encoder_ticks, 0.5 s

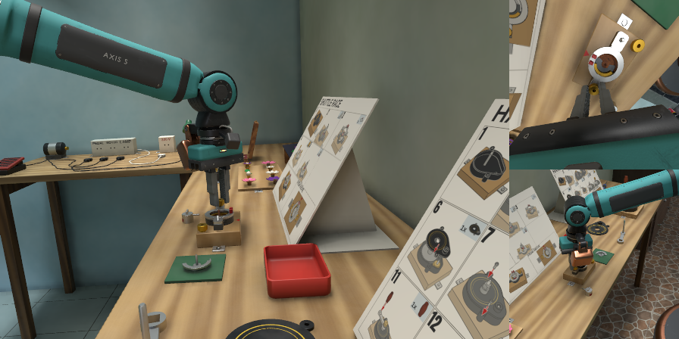R joints -44 6 103 0 71 -102, 522 448 66, 0 0 -100, -57 -83 0, 18. Camera 776 -276 284, -23 95 -20, 97 22 -5
1546,2114,3220,2050,2854,892,18

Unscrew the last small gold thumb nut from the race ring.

1546,2113,3219,2049,2855,351,0
